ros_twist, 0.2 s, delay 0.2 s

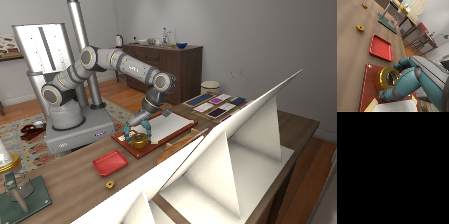R 454 211 779, 1 0 -100, -36 -93 -1, 51, tips 12 7 104, 18 72 105, 3 71 105. Base. Camera 967 54 1144, -78 42 -45, 50 87 -5

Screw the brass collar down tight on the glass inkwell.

twist: {linear: {x: 0.000, y: 0.000, z: 0.000}, angular: {x: 0.00, y: 0.00, z: 0.00}}
gripper: {position: 0.037}
thumb: {thumb_x: 0.000, thumb_y: 0.000, thumb_z: 0.000}
index: {index_x: 0.000, index_y: 0.000, index_z: 0.000}
middle: {middle_x: 0.000, middle_y: 0.000, middle_z: 0.000}
cmd_vel: {linear: {x: 0.000, y: 0.000}, angular: {z: 0.00}}
